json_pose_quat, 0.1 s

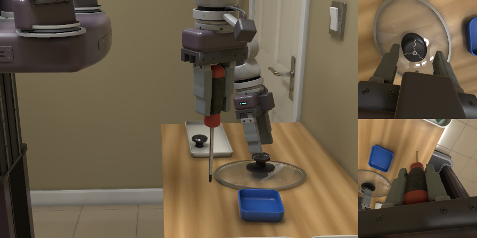R 353 -387 261, -1 1 -100, -85 -52 0, 30. L 500 -100 84, 22 -14 -96, -54 -84 0, 60. Base. Camera 266 -1125 476, 4 95 -31, 100 -4 0
{"right": {"position": [0.353, -0.387, 0.261], "rotation": [0.004, -0.873, 0.488, 0.006], "gripper": 0.030}, "left": {"position": [0.500, -0.100, 0.084], "rotation": [0.039, 0.951, -0.278, 0.127], "gripper": 0.060}, "base": [0.000, 0.000, 0.000]}

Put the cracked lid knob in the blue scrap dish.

{"right": {"position": [0.338, -0.416, 0.261], "rotation": [0.000, -0.848, 0.530, 0.004], "gripper": 0.000}, "left": {"position": [0.500, -0.100, 0.083]}}
